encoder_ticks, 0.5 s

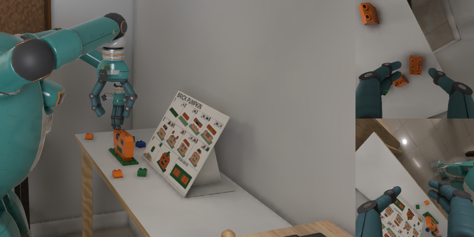R joints 85 96 -48 126 113 -98 -103, 338 -307 326, 1 1 -100, -92 39 -1, 56, tips 0 -37 146, 12 36 147, -12 36 147. L joints 66 88 -81 83 -80 61 76, 427 529 51, -1 0 -100, 37 93 0, 55, tips 0 37 145, 12 -35 147, -12 -36 147. Torso joints 469. Base. Camera 234 -1679 681, 20 94 -26, 98 -19 4
3017,3144,1497,3483,3339,931,881,56,0,-37,146,12,36,147,-12,36,147,2796,3054,1128,2998,1134,2743,2918,55,0,37,145,12,-35,147,-12,-36,147,469,0,0,2048

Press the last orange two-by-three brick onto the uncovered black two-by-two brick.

3016,3143,1496,3483,3339,932,881,56,0,-37,146,12,36,147,-12,36,147,2786,3031,1111,2976,1133,2717,2912,29,0,23,145,12,-21,147,-12,-21,147,469,0,0,2048
